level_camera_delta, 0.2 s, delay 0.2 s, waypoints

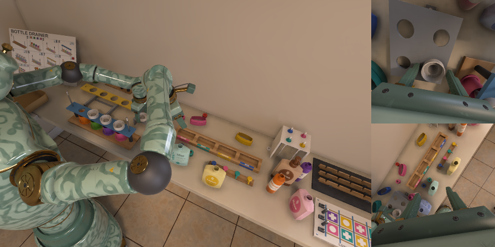R 24 568 537, 38 91 14, 34 0 -94, 63. L -173 836 793, 0 100 0, -43 0 -90, 67. Base. Camera 902, 6 74 67, 100 -8 0

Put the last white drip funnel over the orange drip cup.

R501500500500499500500 L500500500500500500478 B500500500
